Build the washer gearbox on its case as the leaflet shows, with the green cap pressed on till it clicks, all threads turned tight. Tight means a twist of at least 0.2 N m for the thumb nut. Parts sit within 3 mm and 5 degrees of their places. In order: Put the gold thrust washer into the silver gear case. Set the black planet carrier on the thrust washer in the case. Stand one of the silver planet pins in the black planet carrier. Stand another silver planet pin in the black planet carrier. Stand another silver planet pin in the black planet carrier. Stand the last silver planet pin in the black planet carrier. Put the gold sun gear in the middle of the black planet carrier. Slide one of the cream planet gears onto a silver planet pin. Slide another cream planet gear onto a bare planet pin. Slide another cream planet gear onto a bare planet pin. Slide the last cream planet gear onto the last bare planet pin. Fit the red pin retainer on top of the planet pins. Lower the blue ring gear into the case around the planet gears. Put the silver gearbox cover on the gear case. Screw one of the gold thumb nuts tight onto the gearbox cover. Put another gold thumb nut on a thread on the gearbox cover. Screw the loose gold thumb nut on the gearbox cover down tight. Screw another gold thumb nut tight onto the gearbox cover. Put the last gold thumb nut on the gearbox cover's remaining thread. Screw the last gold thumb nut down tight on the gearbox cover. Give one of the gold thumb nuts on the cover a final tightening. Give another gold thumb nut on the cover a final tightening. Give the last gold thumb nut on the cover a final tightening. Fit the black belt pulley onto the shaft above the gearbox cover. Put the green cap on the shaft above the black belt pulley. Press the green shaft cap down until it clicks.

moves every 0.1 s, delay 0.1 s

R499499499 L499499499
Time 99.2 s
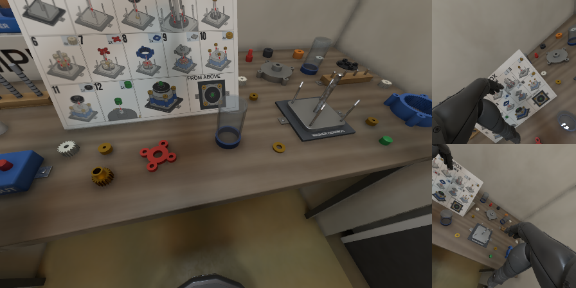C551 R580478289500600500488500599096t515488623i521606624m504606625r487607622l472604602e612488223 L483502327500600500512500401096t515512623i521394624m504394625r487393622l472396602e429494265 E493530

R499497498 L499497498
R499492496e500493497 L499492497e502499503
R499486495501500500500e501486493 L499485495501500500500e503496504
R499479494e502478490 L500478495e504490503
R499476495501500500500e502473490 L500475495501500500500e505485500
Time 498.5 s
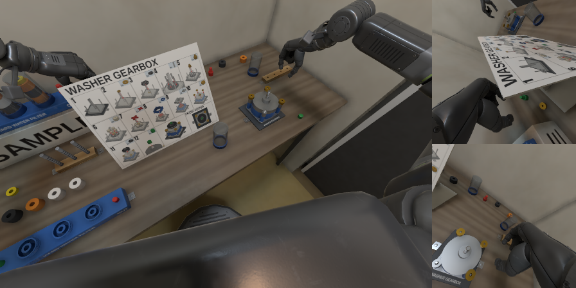C560 R564598388500600500454500589021t514522624i515572626m506544574r490540566l478539560e620553302 L395596360483593533411500454021t515478624i515428625m506456574r490460566l479461559e371551259 E488559

L501514499
L501521498
L501523498
L500525498
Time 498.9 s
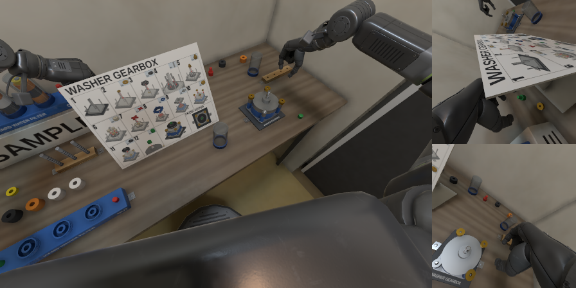C560 R564598388500600500454500589021t514522624i515572626m506544574r490540566l478539560e620553302 L395602360483593533411500454021t515478624i515428625m506456574r490460566l479461559e371553259 E488559

L500525499
L500525499
L500524499e501507501
L500524498e501507501
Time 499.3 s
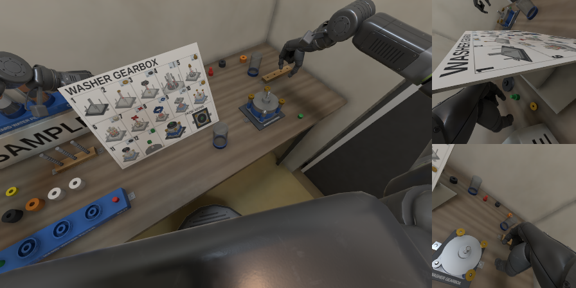C560 R564598388500600500454500589021t514522624i515572626m506544574r490540566l478539560e620553302 L395611360483593533411500454021t515478624i515428625m506456574r490460566l479461559e371557260 E488559

L500525498e501507501
L500525498
L500525499
L500524499
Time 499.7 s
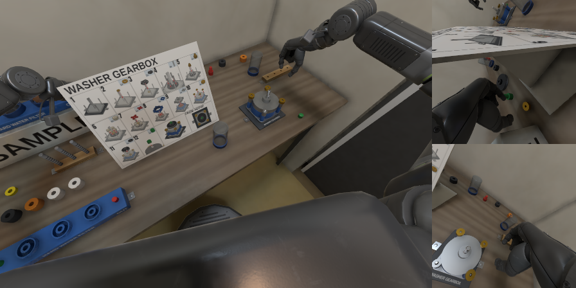C560 R564598388500600500454500589021t514522624i515572626m506544574r490540566l478539560e620553302 L395620359483593533411500454021t515478624i515428625m506456574r490460566l479461559e371559260 E488559

L501520499
L501514498
hold
hold
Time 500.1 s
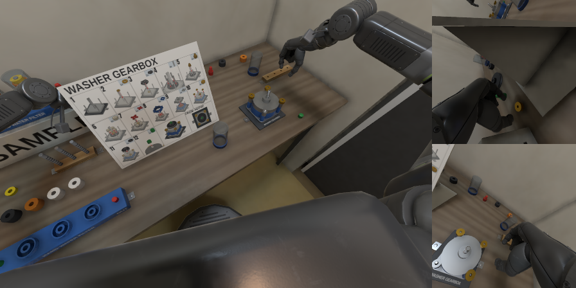C560 R564598388500600500454500589021t514522624i515572626m506544574r490540566l478539560e620553302 L395628359483593533411500454021t515478624i515428625m506456574r490460566l479461559e372563261 E488559

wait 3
L499498500
L498498500
hold
hold
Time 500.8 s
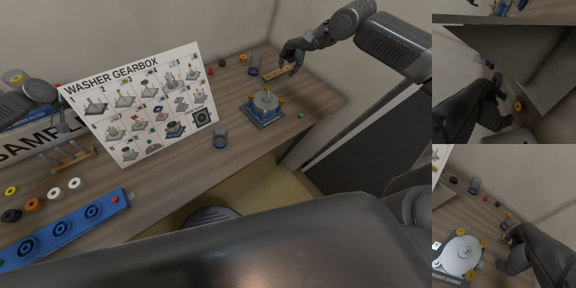C560 R565598388500600500454500589021t514522624i515572626m506544574r490540566l478539560e620553302 L395628359483593533411500454021t515478624i515428625m506456574r490460566l479461559e372563261 E488559

hold
L501506499
L501513499
L501521499
L500523499
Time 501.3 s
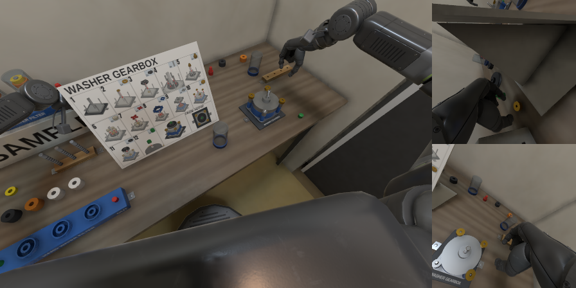C560 R564598388500600500454500589021t514522624i515572626m506544574r490540566l478539560e620553302 L395630359483593533411500454021t515478624i515428625m506456574r490460566l479461559e373564261 E488559

L500521499501501500500
L500516499
L500509499
hold
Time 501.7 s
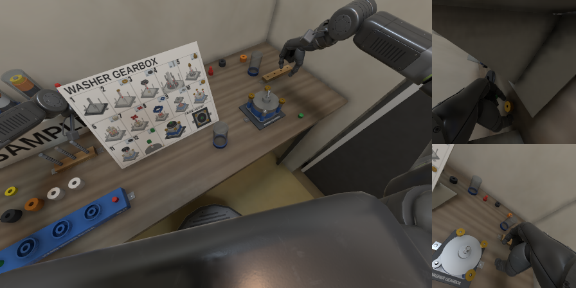C560 R564598388500600500454500589021t514522624i515572626m506544574r490540566l478539560e620553302 L395639359483593533411500455021t515478624i515428625m506456574r490460566l479461559e374569262 E488559

L500499499
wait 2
Lt500494500i500505500
hold
Lt500495500i500505500
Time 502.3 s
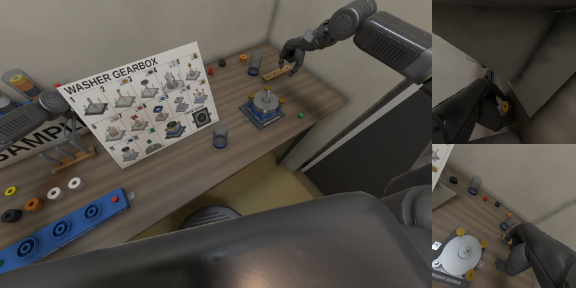C560 R564598388500600500454500589021t514522624i515572626m506544574r490540566l478539560e620553302 L395639359483593534411500455019t515477624i515429625m506456574r490460566l479461559e374569262 E488559

Lt500496500i500505500
Lt500496500i500505500
Lt500500499i500501500
Lt501496499i501504499m500500499r500500499l500500499
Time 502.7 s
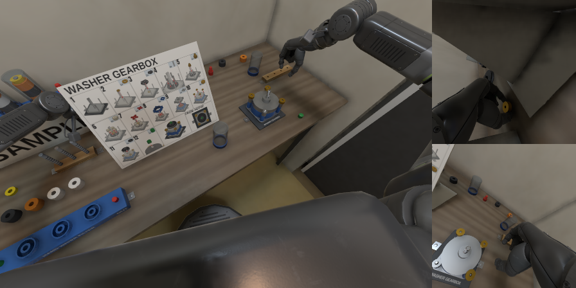C560 R564598388500600500454500589021t514522624i515572626m506544574r490540566l478539560e620553302 L395639359483593534411500455011t515472625i515434626m506456574r490460566l479461559e374569262 E488559

Lt501494498i501506498m500500497r500500497l500500498
Ll500500497
Lt500494499m500500497r500500497
Lm500500497r500500497l501499498
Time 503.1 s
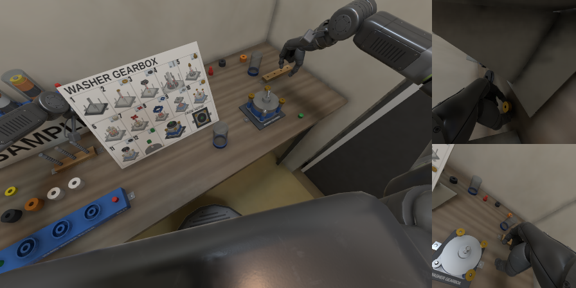C560 R564598388500600500454500589021t514522624i515572626m506544574r490540566l478539560e620553302 L395639359483593534411500455011t515471624i516435625m507456571r490460563l479461557e374569262 E488559

Lm500500497l501499498
Lm500500497r500499498l500499498
L500498500
L500493500e499493500
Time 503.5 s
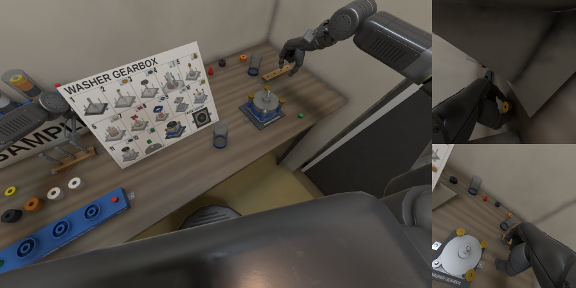C560 R564598388500600500454500589021t514522624i515572626m506544574r490540566l478539560e620553302 L395639359483593534411500455011t515471624i516435625m507456568r490459560l479460554e374569262 E488559

L500487499m500500499r500499499
L500479499
L500474499
L500469499
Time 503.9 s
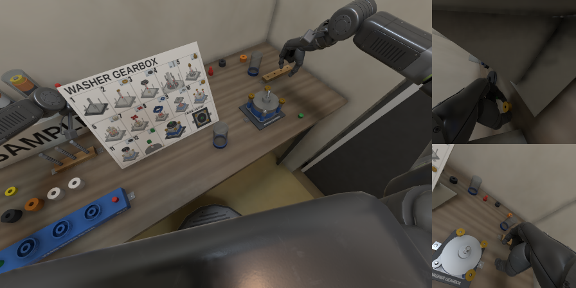C560 R564598388500600500454500589021t514522624i515572626m506544574r490540566l478539560e620553302 L395635359483593534411500455011t515471624i516435625m507456566r490459560l478460554e374567262 E488559

L500467499
L500464499
L500463499
L500461499e497482498
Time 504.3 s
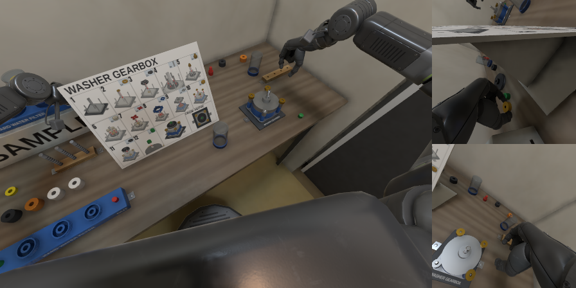C560 R564598388500600500454500589021t514522624i515572626m506544574r490540566l478539560e620553302 L395622359483593534411500455011t515471624i516435625m507456566r490458559l478460554e372562260 E488559

L500460499
L499458499
L500459499
L500458500
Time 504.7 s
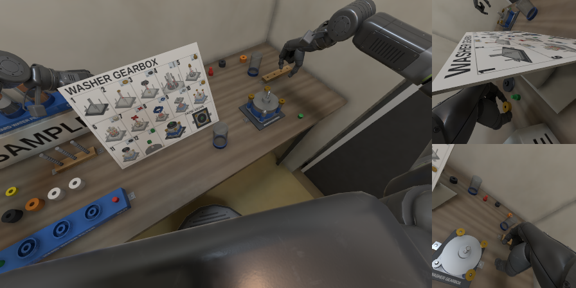C560 R564598388500600500454500589021t514522624i515572626m506544574r490540566l478539560e620553302 L395608360483593534411500455011t515471624i516435625m507456566r490458559l478460554e371556259 E488559

L500458499
L500458499e500483500
L501457499
L503457498
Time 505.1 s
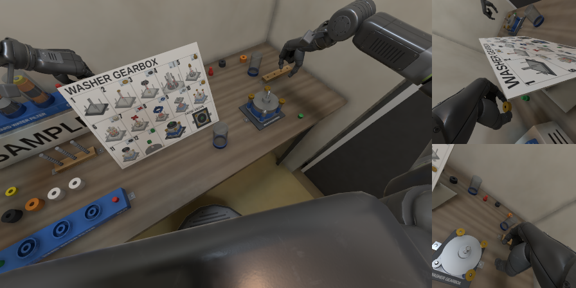C560 R564598388500600500454500589021t514522624i515572626m506544574r490540566l478539560e620553302 L395592360483593534411500455011t515471624i516435625m507456566r490458559l478460554e370550259 E488559

L507458496
L516459491500501500500t502494499i500505499l500500499
L527459485
L541462478500503500500e500482495
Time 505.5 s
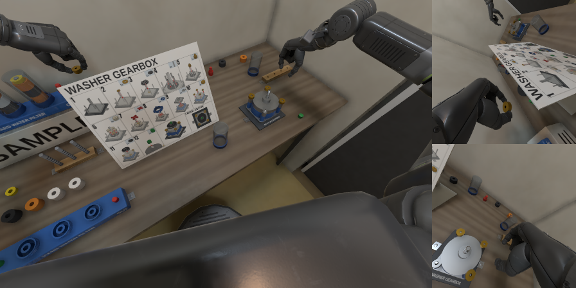C560 R564598388500600500454500589021t514522624i515572626m506544574r490540566l478539560e620553302 L399576358483593534410500456011t515471624i515435625m507456566r490458559l478460554e371545259 E488559

L551469472500503500500
L559487468499504500500
L559508468499503500500
L555531471500503499500
